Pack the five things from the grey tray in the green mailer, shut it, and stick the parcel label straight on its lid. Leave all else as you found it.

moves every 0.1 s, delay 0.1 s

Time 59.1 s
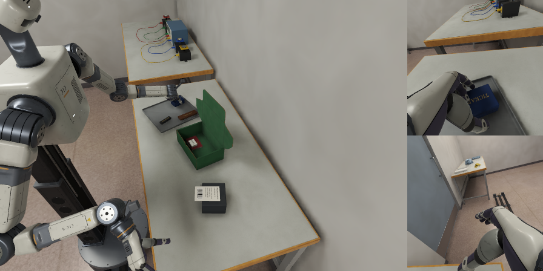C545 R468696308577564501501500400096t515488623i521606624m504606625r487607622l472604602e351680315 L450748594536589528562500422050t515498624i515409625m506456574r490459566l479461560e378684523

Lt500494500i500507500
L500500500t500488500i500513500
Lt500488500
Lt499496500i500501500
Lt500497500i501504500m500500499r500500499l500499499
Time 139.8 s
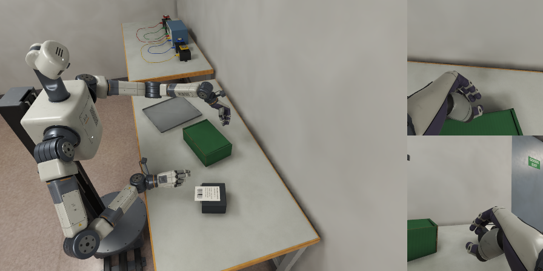C545 R475735417576549543564431466024t515527624i523566625m506567625r490540566l478539560e387721331 L528717495515585450429474435010t515467624i521443625m504441625r487440622l472438609e426687531

R509501463474509493500 Lt501493498i500504499m500501499
R509502466474509494500 Lt502484494i499508497m500504498
R509503469476508495500e503487490 Lt500501500i500498500m500500501
R508502473478507496500 Lt499506502m500499501
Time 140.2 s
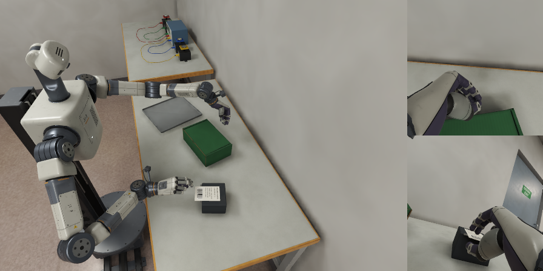C545 R479735402584552516554417485024t515527624i523566625m506567625r490540566l478539560e386716326 L528717495515585450429474435000t516457622i521447624m504444624r487442622l472440609e425687531

R506501480483505497500
R503501488488504498500
R501501494
R501501498498501500500
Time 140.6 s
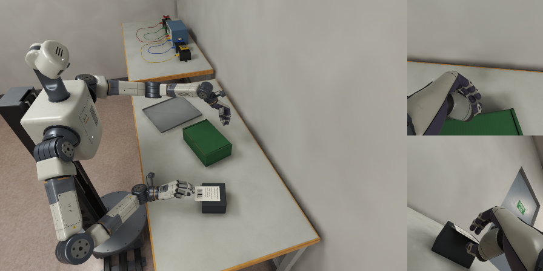C545 R481736394587550500550413499024t515527624i523566625m506567625r490540566l478539560e387713324 L528717495515585450429474435006t515464624i521443625m504443625r487442622l472440609e425687531

hold
hold
hold
R504500500
R509500500
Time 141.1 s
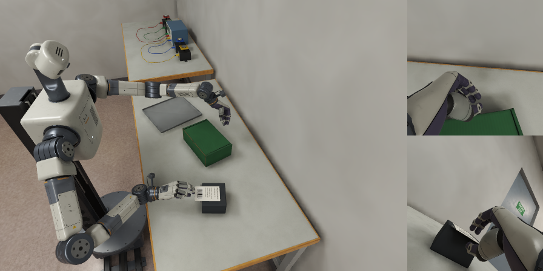C545 R482736394587550500550413500024t515527624i523566625m506567625r490540566l478539560e387713324 L528717495515585450429474435006t515464624i521443625m504443625r487442622l472440609e425687531

R515501500
R517501500
R514501500t500504499i500498500m500497499l501500499
R509500500t500502500m500498500l501500500
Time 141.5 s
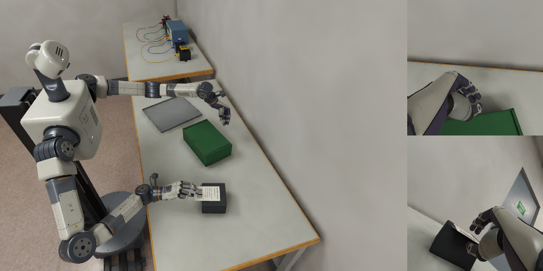C545 R486736394587550500550413500024t515527624i523566625m506567625r490540566l478539560e389714325 L528717495515585450429474435006t515464624i521443625m504443625r487442622l472440609e425687531

Rt500504499m500498499
Rt500498500i500501500m500501500
Rt500503499i500498499m500498499r500500499l500500499
Rt500502501i500496500m500497501r500500501l500501500
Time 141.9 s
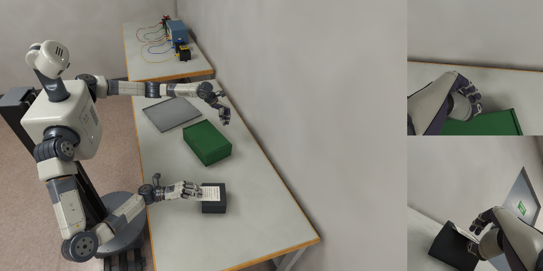C545 R489736394587550500550413499019t515530623i523565625m506564625r490540566l479539560e390715326 L528717495515585450429474435006t515464624i521443625m504443625r487442622l472440609e425687531

Rt500502501r500500501l500500501
Rt500502501i500497501m500496501l500500501
Rt500504500i500496500m500495500
Ri500495500m500494500r500500499
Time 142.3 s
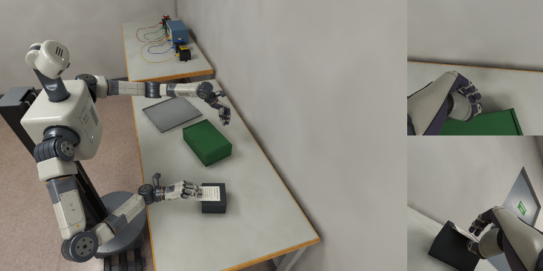C545 R489736394587550500550413499014t515532624i524561625m506561626r490540567l479539560e390715326 L528717495515585450429474435006t515464624i521443625m504443625r487442622l472440609e425687531

Rt499504500i500495500m500494500
Rt499504500i500495500m500494500
Rt500504500i500494500m500495500
Rt500504500m500499499
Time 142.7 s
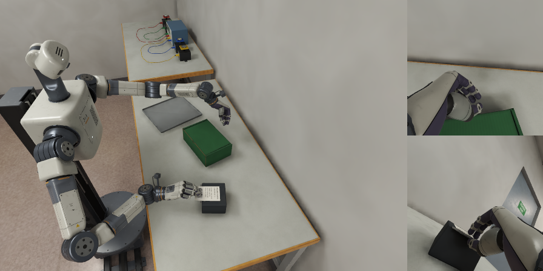C545 R489736394587550500550413499002t515537624i524555626m506554626r490540566l479539560e390715326 L528717495515585450429474435006t515464624i521443625m504443625r487442622l472440609e425687531

Rt501504499i499498499m500497498l500500499
Rt501510496i499497498m499494497r500500497l500500497
Rt502514494i498495497m499492496l501500497
Rt501512495i499494497r500500497
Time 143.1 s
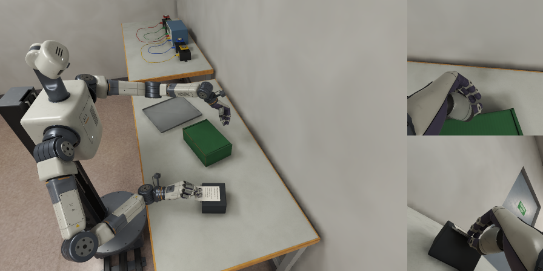C545 R489736394587550500550413499000t515539624i523553625m506553625r490540565l478539559e390715326 L528717495515585450429474435006t515464624i521443625m504443625r487442622l472440609e425687531

Ri499493497m500492496r500500497l501501497
Rt501512496i499494498
Rr500500497l500500498
Rr500500497l500500498
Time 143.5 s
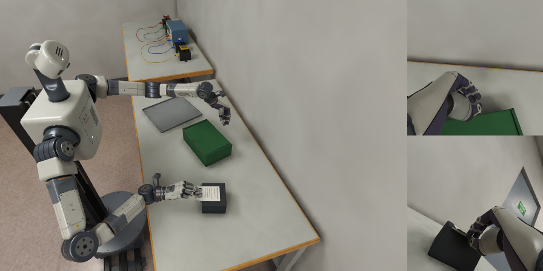C545 R489736394587550500550413499000t515540624i524552625m507552625r490540561l479540555e390715326 L528717495515585450429474435006t515464624i521443625m504443625r487442622l472440609e425687531

hold
R500499500r500501498l500501498
R500495500
R500487500
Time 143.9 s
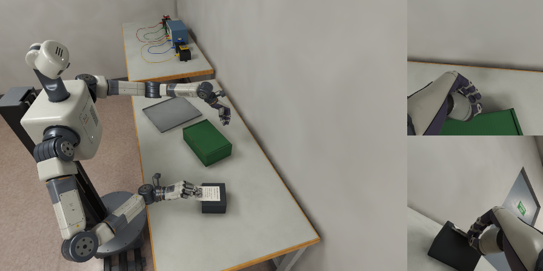C545 R489736394587550500550413499000t515540624i524552625m507552625r490540558l479540553e390715326 L528717495515585450429474435006t515464624i521443625m504443625r487442622l472440609e425687531

R499477500r499501499l500501499
R499467501
R499460502500499500500e507484490
R502456509499495500500r500501499e511482491
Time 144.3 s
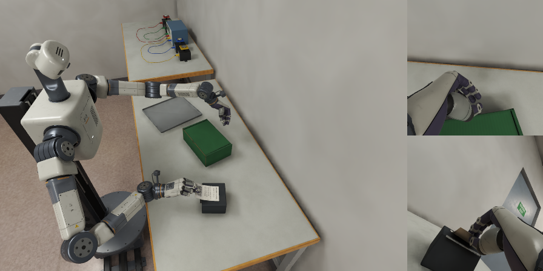C545 R489729394586550500550414499000t515541624i524552625m507551625r490541557l478541552e390712324 L528717495515585450429474435006t515464624i521443625m504443625r487442622l472440609e425687531

R504455519498491501500e515482493
R505460534497486502500e519488500
R506466546497483502500e524492507
R508475557498481502500e529499516
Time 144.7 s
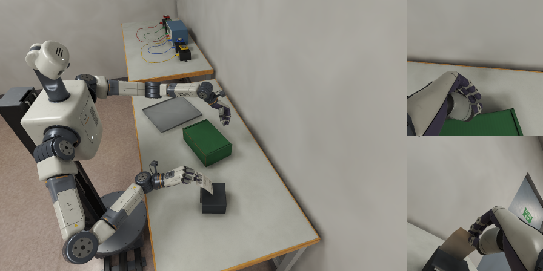C545 R490713400585551507551414506000t515541624i524552625m507551625r490542556l478542551e396706322 L528717495515585450429474435006t515464624i521443625m504443625r487442622l472440609e425687531

R509481562499481501500e531505523 L500500500
R507485566501483500500e533512532
R504487567504487499500e532516538
R499488569506489500500e531517544
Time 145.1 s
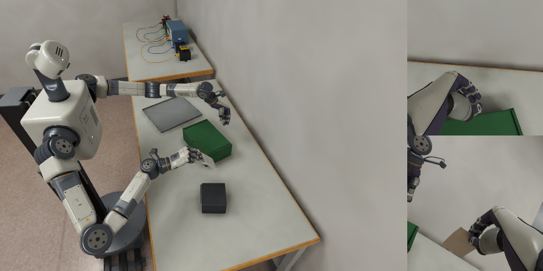C545 R492705423581553525549415520000t515541624i524552625m507551625r490542556l478542551e407707330 L528717495515585450429474435006t515464624i521443625m504443625r487442622l472440609e425687531

R495489568505490501500e529513545
R493491568503488504500e530505543
R494494567501487506500e531499542
R503501566499489505500e529499546
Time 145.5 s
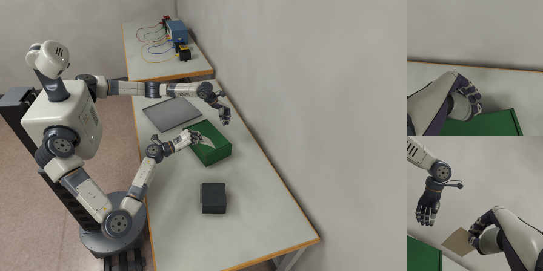C545 R491701450575552540548415521000t515541624i524552625m507551625r490542556l478542551e418712347 L528717495515585450429474435006t515464624i521443625m504443625r487442622l472440609e425687531

R511506565499492501500e524503553
R520512558499497497500e515509554
R523516549500501494500e506513552
R519521532501502494500
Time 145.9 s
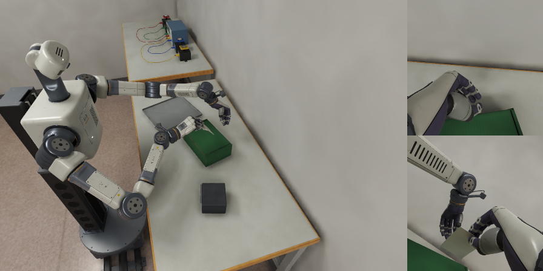C545 R493702474569555547547416528000t515541624i524552625m507551625r490542556l478542551e428713365 L528717495515585450429474435006t515464624i521443625m504443625r487442622l472440609e425687531

R511526518501502495500
R501528504
R494527497
R489524493
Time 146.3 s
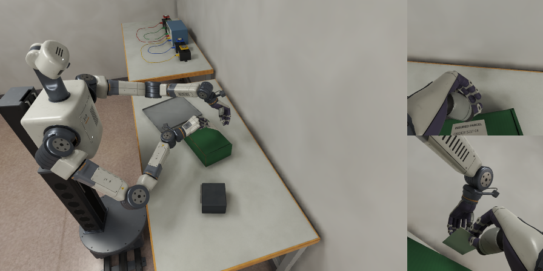C545 R498711483573550546543413526000t515541624i524552625m507551625r490542556l478542551e425719377 L528717495515585450429474435006t515464624i521443625m504443625r487442622l472440609e425687531

R488520492e488510492
R490514494
R494509496
R497505498
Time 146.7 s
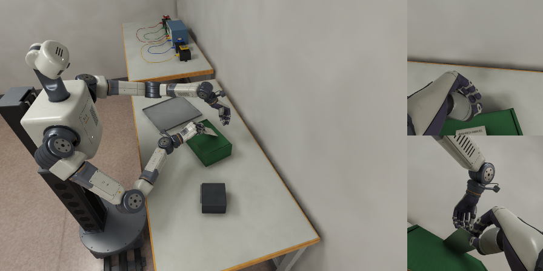C545 R494719481574550546542413526000t515541624i524552625m507551625r490542556l478542551e420724374 L528717495515585450429474435006t515464624i521443625m504443625r487442622l472440609e425687531

hold
hold
hold
R499502499499500500500 L492500495
R497506499499499499500 L483501490
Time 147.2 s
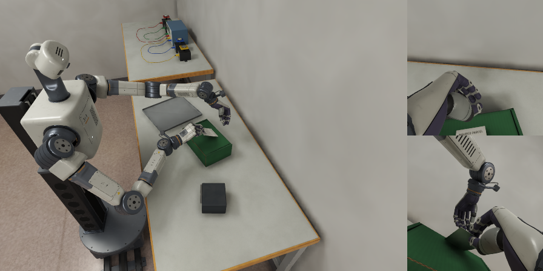C545 R494720480573550546543413526000t515541624i524552625m507551625r490542556l478542551e419724374 L528717495515585450429474435006t515464624i521443625m504443625r487442622l472440609e425687531

R496510499499499499500 L470503482e488512516
R496513499 L463505477
R497514499499500500500 L465511478
R497514499 L473517483
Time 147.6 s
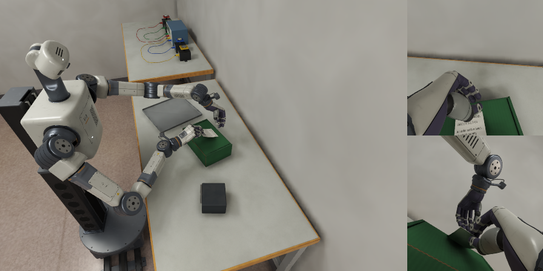C545 R492723480574550546541413527000t515541624i524552625m507551625r490542556l478542551e418726373 L519718489516585450429475435006t515464624i521443625m504443625r487442622l472440609e422691536

R498511499 L484521490
R499508499 L492521495
L497519498
L499517499
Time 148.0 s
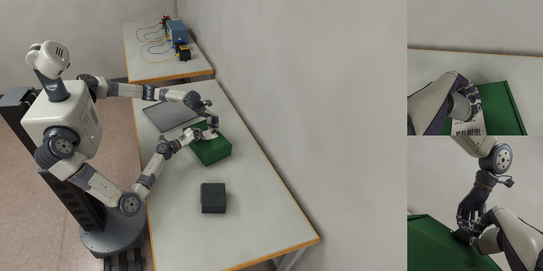C545 R492727480574550546542413528000t515541624i524552625m507551625r490542556l478542551e416727373 L511725484516585450429475435006t515464624i521443625m504443625r487442622l472440609e418697538

L500513500
Rt501509497i499497499m499494497r500501500 L500509500
Rt500503499i500499500m499498499 L499508500
Rt500499500i500501500m500501500r500499500 Lr500497502
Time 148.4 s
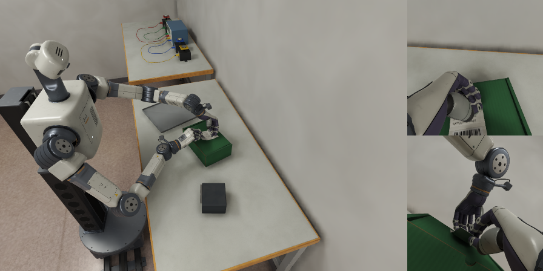C545 R492728480574550546542413528000t515541624i524552625m507551625r490542556l478542551e415728373 L511729484516585450428475435006t515464624i521443625m504443625r488445620l472440609e417699538

Rt500497500i500503500m500503500r500499500 L499506499r500496502
Rt500495500i500505500m501505500
Rt500491500i500508500m500510500r500500503l500499501 Lr499495503
Rt500491500m499508500r500499504l501498505 Lr499494503
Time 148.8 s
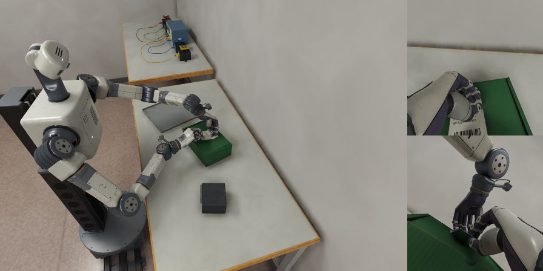C545 R491727480574550546542413528003t515537624i524555625m507554625r490542556l478542551e415728373 L511729484516585450428475435006t515464624i521443625m504443625r488445620l472440609e417699538

Rt500492500i500504500m499504500r500499507l500499504 Lr498493503
Rl500499502 Lr498492504
R498500499r500500504l500500502
R496500497r500500502 Lr499491504
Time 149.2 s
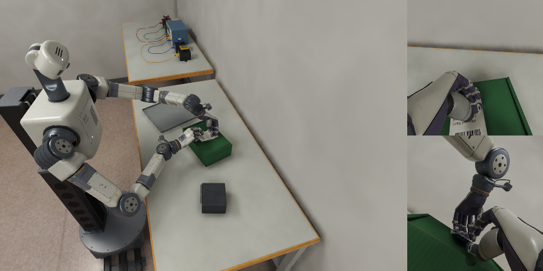C545 R492727480574550546541413528019t515527624i524561625m507562625r490540563l478540555e415728373 L511729484516585450428475435006t515464624i521443625m504443625r488445620l472440609e417699538

R492500495r500500502 Lr499490504
R489500493t500501500l500500502e497500489 Lr498488504
R485498491t500502500 Lr498487505
R483497489t500503500 Lr498486505
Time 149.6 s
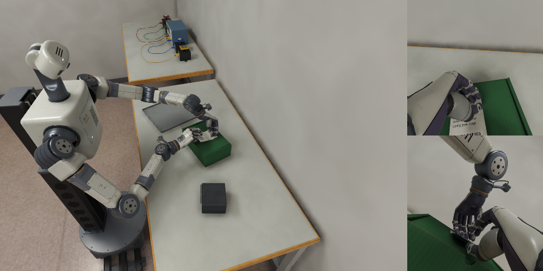C545 R489727478574550546541413528020t515527624i524561625m507562625r490540566l478540557e414728372 L511729484515585450429475435006t515464624i521443625m504443625r488447620l472440609e417699537

R480495488l501500501 Lr498485505
R479495487t499503500 Lr498484505
R481494489 Lr498483505
R486496491 Lr498482506
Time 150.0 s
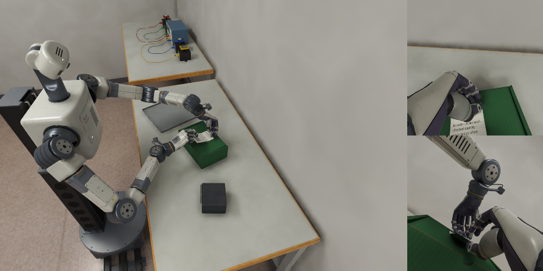C545 R483726474574550546541413528018t515529625i524561625m507562625r490541566l479540559e412729366 L511729484515585450429475435006t515464624i521443625m504443625r488446620l472440609e417699537

R493498495 Lr498483505
hold
Lr498483505
hold
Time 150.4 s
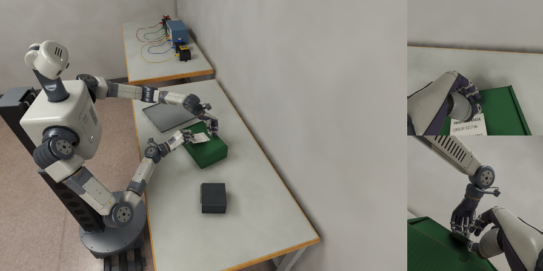C545 R479724472574550546541413528016t515531625i524561625m507562625r490541566l479540559e410729363 L510729484515585450429475435006t515464624i521443625m504443625r488444621l472440609e417699537

Lr498482505
Rt501500499
R502502501
R503502502t501499500 Lr498481505
R504502502
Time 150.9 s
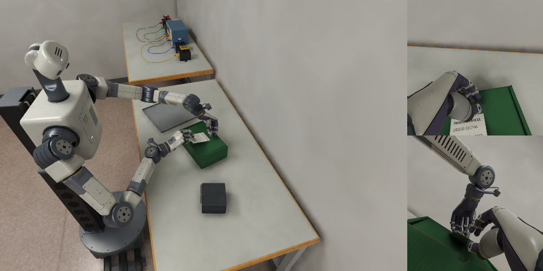C545 R479724472574550546541413528016t515531624i524561625m507562625r490541566l479540559e410729363 L510729484515585450429475435006t515464624i521443625m504443625r488444621l472440609e417699537

Lr497481505
hold
Lr497480506
hold
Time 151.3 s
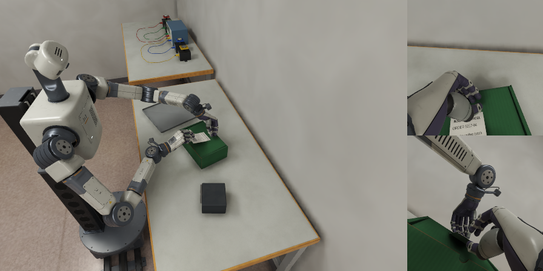C545 R479725472574550546541413528017t516530624i524561625m507562625r490541566l479540559e410729364 L510729483515585450429475435006t515464624i521443625m504443625r487443621l472440609e417699537

Rt499500500 L502505502
R502502500 L502501502
R503501501 L502495502r498480505
R505499502 L500489501
R507497504 L495485498e501493505
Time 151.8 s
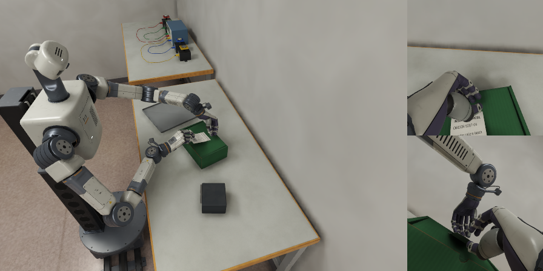C545 R480725472574550546542413528017t515530624i524561625m507562625r490541566l479540559e410729364 L510727484515585450429474435006t515464624i521443625m504443625r487437624l472440609e418698537

R509498506500499500500 L489486494
R509500506e508495506 L485489491r501510498
R509503506t500501500 L486494491r502515497
R507506504 L491497493r502515496
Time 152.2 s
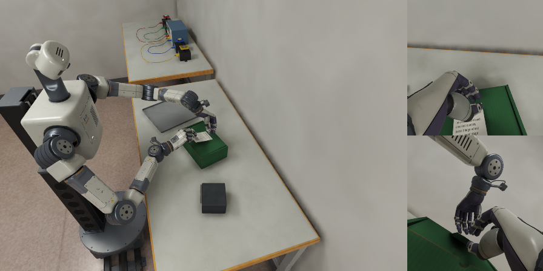C545 R483724474573550546541413528017t515530624i524561625m507562625r490541566l479540559e412728365 L507722482515585450429475435006t515464624i521443625m504443625r486426626l472440609e417697539

R504507503 Lr501509497
R502506501
Lr500502499
hold
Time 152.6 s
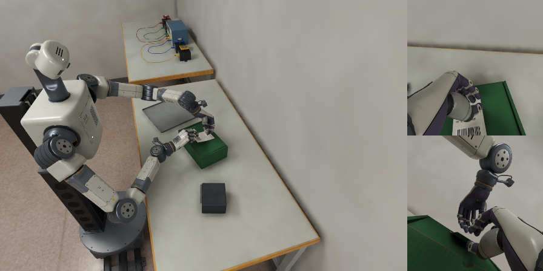C545 R485726475573550546541413528016t515531624i524561625m507562625r490541566l479540559e413728367 L505722480515585450429475435006t515464624i521443625m504443625r488441622l472440609e417697539

L500500500
Rt500499500
hold
hold
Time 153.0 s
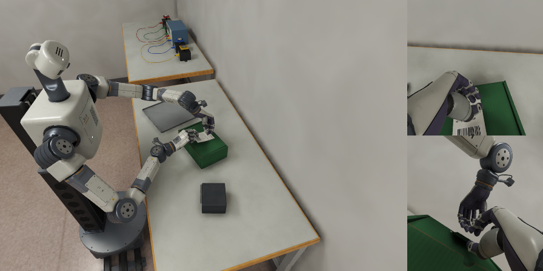C545 R485727475573550546541413528016t515531624i524561625m507562625r490541566l479540559e413728367 L505722480515585450429474435006t515464624i521443625m504443625r488442622l472440609e417697539

hold
R499499499t501500500
hold
L499500501
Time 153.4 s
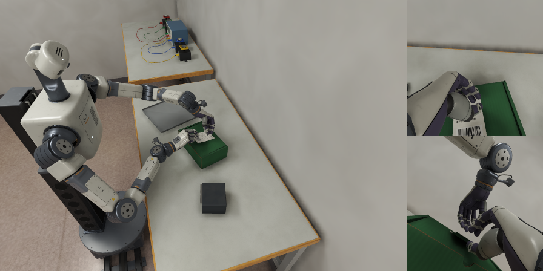C545 R485726475573550546541413528017t515530624i524561625m507562625r490541566l479540559e413728367 L505722480515585450429474435006t515464624i521443625m504443625r488442622l472440609e417697539

hold
hold
L500505500
L499511499
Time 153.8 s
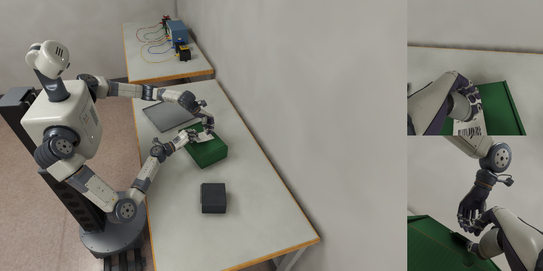C545 R484726475573550546541413528017t516530624i524561625m507562625r490541566l479540559e413728367 L504722480515585450429474435006t515464624i521443625m504443625r488442622l472440609e417697540

Rt500501500 L499517499
L499519499
Rt499501500 L499519500
Rt499500500 L499517500
